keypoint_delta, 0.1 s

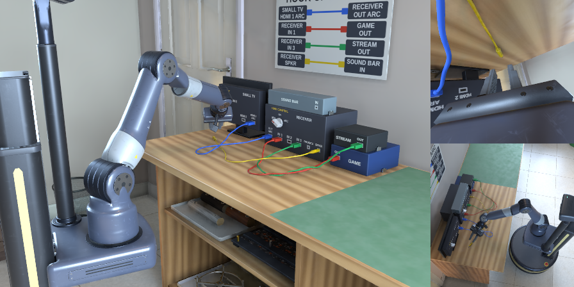R -6 413 1729, -10 66 75, -99 1 -14, 27. Base. Camera 478, 0 27 96, 100 1 0

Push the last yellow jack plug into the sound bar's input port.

R498500502498499501498499501 B500500500
